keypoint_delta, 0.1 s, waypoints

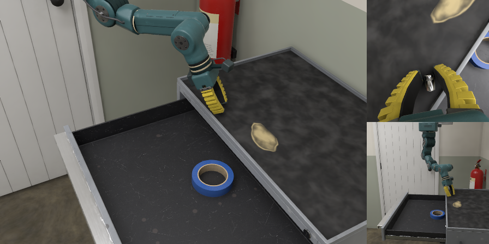R 110 694 912, 42 90 -11, -27 0 -96, 25. Base. Camera 812, 0 64 77, 100 0 0

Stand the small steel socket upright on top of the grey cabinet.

R500500500498500491503500510 B500500500
